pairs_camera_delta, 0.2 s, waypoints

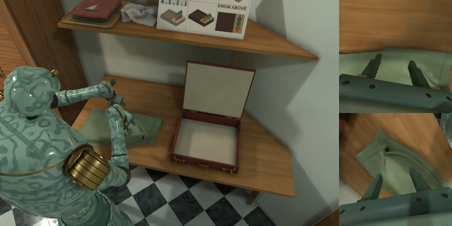R -223 88 1310, 16 40 90, -61 75 -23, 63. L -307 -59 1449, 17 31 94, 91 31 -27, 63. Base. Camera 1184, 1 -66 -75

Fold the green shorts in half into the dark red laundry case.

R: position x=-20 y=+6 z=+11 rotation rx=-1.1 ry=+2.6 rz=+11.3 grip=+3 | L: position x=+7 y=+3 z=+11 rotation rx=-3.6 ry=-2.1 rz=+0.1 | base forward=+0 left=+0 turn_left=-0.1
